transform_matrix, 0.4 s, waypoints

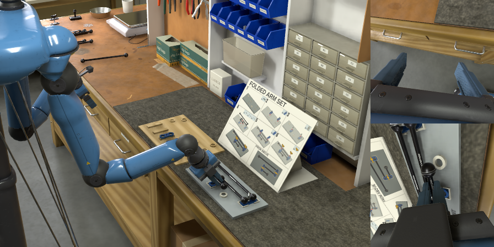R 556 -400 63, 56 -4 -82, -82 6 -57, 9. L 419 402 101, 51 29 -81, 0 -94 -33, 94. Base. Camera -434 -1686 1192, 48 73 -48, 83 -55 0
right matrix: -0.074 -0.822 0.564 0.556 -0.997 0.064 -0.039 -0.400 -0.004 -0.565 -0.825 0.063; gripper: 0.009
left matrix: 0.859 0.003 0.512 0.419 -0.167 -0.944 0.286 0.402 0.484 -0.331 -0.810 0.101; gripper: 0.094
base: 0.000 0.000 0.000

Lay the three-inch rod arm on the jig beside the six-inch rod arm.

right matrix: -0.075 -0.822 0.564 0.556 -0.997 0.063 -0.039 -0.400 -0.003 -0.566 -0.825 0.038; gripper: 0.000
